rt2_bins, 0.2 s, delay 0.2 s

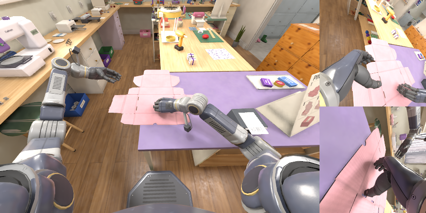R 485 -43 813, 59 0 -81, 2 100 2, 86, tips 12 -4 123, 15 102 124, 4 92 125, -12 91 122, -28 92 108. L 628 239 927, -24 -87 -43, -95 11 30, 75, tips 15 -2 124, 21 -92 126, 4 -92 125, -12 -93 121, -27 -93 108. Base. Head -2 51. Camera 107 -3 1310, 62 -2 -78, -3 -100 0

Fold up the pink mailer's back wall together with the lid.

0 128 129 127 126 130 128 66 128 128 128 128 128 128 128 128 128 128 128 128 128 128 128 137 123 122 112 145 141 54 128 128 128 128 128 128 128 128 128 128 128 128 128 128 128 128 128 128 128 128
